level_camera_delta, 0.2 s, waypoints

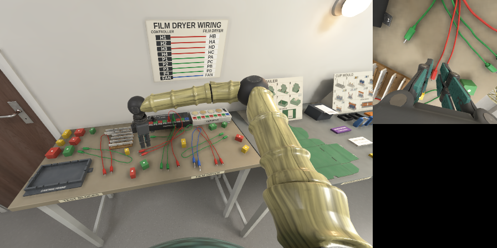R -227 554 545, -4 100 -2, 45 0 -89, 20. Base. Head -17 38. Camera 609, 0 61 79, 100 0 0

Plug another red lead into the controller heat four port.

R480503488500500500496
